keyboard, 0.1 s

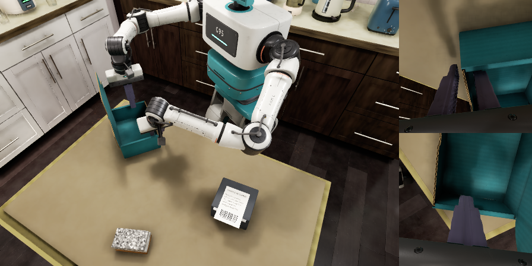R -282 686 776, 1 100 -3, -92 0 -39, 0. L -175 732 657, -19 88 43, -92 0 -38, 24. Base. Camera 1632, 0 75 67, 100 0 0

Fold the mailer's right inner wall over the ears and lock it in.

-
